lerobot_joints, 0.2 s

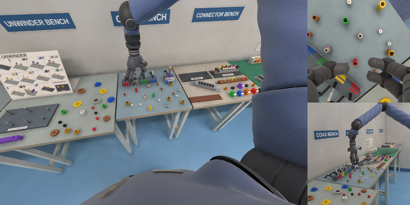R joints 128 16 -127 109 -53 28 47, 706 -10 127, -4 3 -100, -67 74 5, 34, tips 0 -30 159, 15 27 160, -15 27 160. Torso joints 557. Base. Camera 132 -18 568, 63 -12 -77, -18 -98 0
{"j1.pos": 127.7, "j2.pos": 16.2, "j3.pos": -127.3, "j4.pos": 108.6, "j5.pos": -53.2, "j6.pos": 28.4, "j7.pos": 47.1, "grip.pos": 22, "thumb_x.pos": 0.0, "thumb_y.pos": -29.6, "thumb_z.pos": 158.7, "index_x.pos": 15.2, "index_y.pos": 26.8, "index_z.pos": 160.2, "middle_x.pos": -15.2, "middle_y.pos": 26.8, "middle_z.pos": 160.2, "t1.pos": 556.7, "forward.pos": 0.0, "left.pos": 0.0, "turn_left.pos": 0.0}

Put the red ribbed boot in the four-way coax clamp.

{"j1.pos": 126.5, "j2.pos": 15.1, "j3.pos": -128.0, "j4.pos": 107.0, "j5.pos": -52.5, "j6.pos": 28.1, "j7.pos": 43.1, "grip.pos": 22, "thumb_x.pos": 0.0, "thumb_y.pos": -28.9, "thumb_z.pos": 158.5, "index_x.pos": 15.2, "index_y.pos": 27.3, "index_z.pos": 160.6, "middle_x.pos": -15.2, "middle_y.pos": 27.3, "middle_z.pos": 160.6, "t1.pos": 556.7, "forward.pos": -0.1, "left.pos": 0.0, "turn_left.pos": 0.0}
